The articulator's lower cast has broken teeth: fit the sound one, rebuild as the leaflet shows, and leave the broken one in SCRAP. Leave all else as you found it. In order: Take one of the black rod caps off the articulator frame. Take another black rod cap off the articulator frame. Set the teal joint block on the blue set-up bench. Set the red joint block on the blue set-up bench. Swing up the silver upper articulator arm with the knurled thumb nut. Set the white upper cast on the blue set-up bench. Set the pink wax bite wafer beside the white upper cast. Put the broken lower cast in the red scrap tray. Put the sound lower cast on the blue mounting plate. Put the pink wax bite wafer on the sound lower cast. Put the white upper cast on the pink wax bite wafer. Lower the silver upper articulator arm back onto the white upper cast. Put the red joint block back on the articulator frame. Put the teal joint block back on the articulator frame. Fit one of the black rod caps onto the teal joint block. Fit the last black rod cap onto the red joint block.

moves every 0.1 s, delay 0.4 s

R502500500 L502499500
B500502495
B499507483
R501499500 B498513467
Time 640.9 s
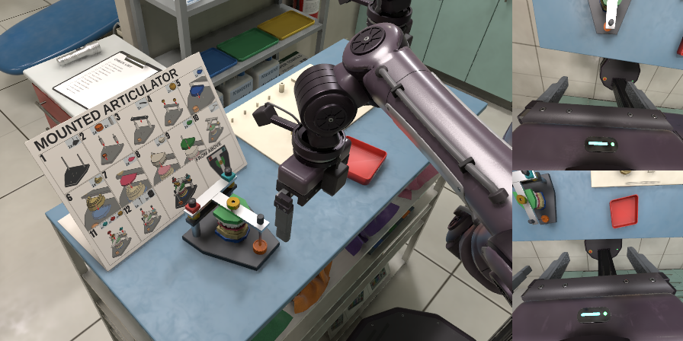C546 R554621416500600500566500575110e626556441 L521635355500600500566500575110e556566287

B497519453
B497524442
B497526435
B497527433
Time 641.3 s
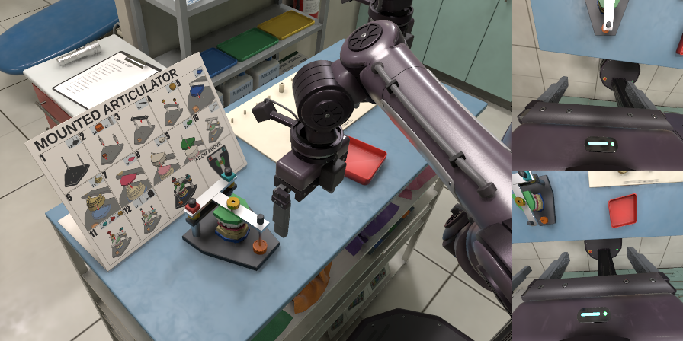C546 R556621418500600500570500571110e629556439 L520635359500600500570500571110e550566289

B497526436
B497523443
B497518454
B498512469
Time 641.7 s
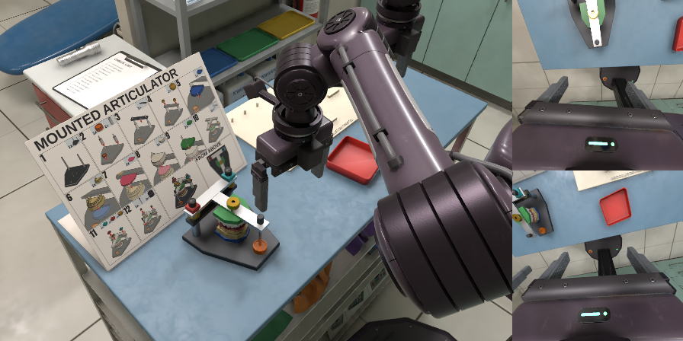C546 R561621422500600500584500555110e636556429 L513635373500600500584500555110e531566297

B499506485
hold
hold
hold
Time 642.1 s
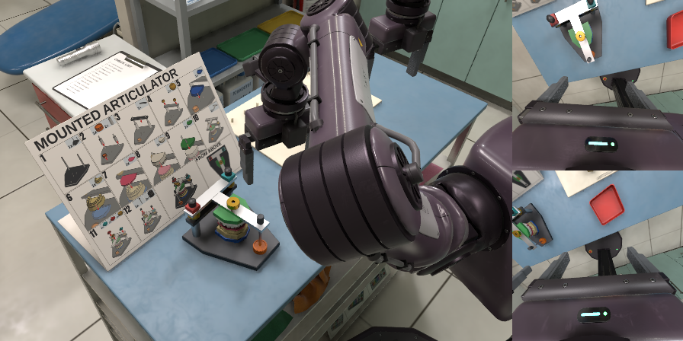C546 R565621424500600500590500544110e641556421 L511635382500600500590500544110e518566305

hold
L492504500500497500460e503497503
L483508502500494500460e505494505
L474509504500492500460e499495509
